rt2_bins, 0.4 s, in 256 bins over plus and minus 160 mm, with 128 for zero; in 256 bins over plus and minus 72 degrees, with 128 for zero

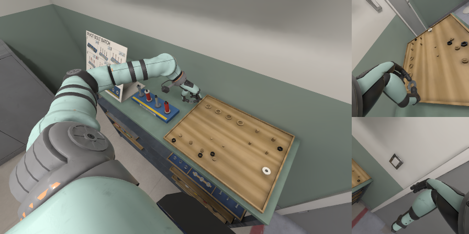R 405 -351 507, 0 0 -100, 100 0 0, 81, tips 13 -10 103, 18 89 104, 3 90 105. L 480 314 119, 0 0 -100, -56 83 0, 10, tips 15 -23 91, 15 -53 92, 5 -38 54. Base. Head 40 47. Camera 98 52 582, 45 44 -77, 64 -76 -6

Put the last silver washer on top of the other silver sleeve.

0 128 128 128 128 128 128 0 128 128 128 128 128 128 128 128 128 109 196 140 128 128 123 255 128 128 128 128 128 128 128 128 128 128 128 128 128 128
